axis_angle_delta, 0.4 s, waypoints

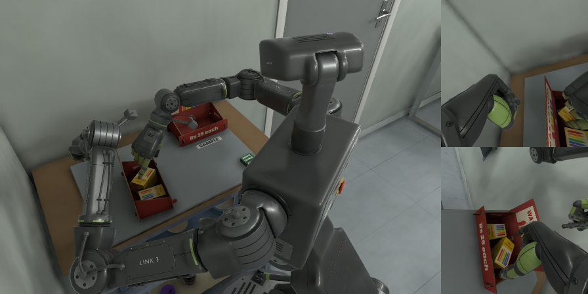R 503 18 119, 26 6 -96, -20 98 0, 60, tips 15 -5 125, 15 98 126, 6 43 74, -10 41 66, -21 39 59. L 558 151 227, 13 -13 -98, -99 5 -14, 0, tips 21 -44 80, 17 -47 124, 6 -44 74, -10 -40 66, -22 -38 60. Base. Camera -108 555 902, 39 -63 -67, -85 -53 0

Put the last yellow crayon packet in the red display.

right position: -7.3 -3.8 4.5; rotation: -0.33 0.94 0.13 0.3; gripper: 6.0; thumb: 0.0 0.0 0.0; index: 0.0 -0.1 0.0; middle: 0.0 0.0 0.0; ring: 0.0 -0.1 0.0; little: 0.0 0.0 0.0
left position: 0.0 -0.1 0.0; thumb: 0.0 0.0 0.0; index: 0.0 -0.1 0.1; middle: 0.0 0.0 0.0; ring: 0.0 0.1 0.1; little: 0.0 0.0 0.0
base: 0.0 0.0 0.0
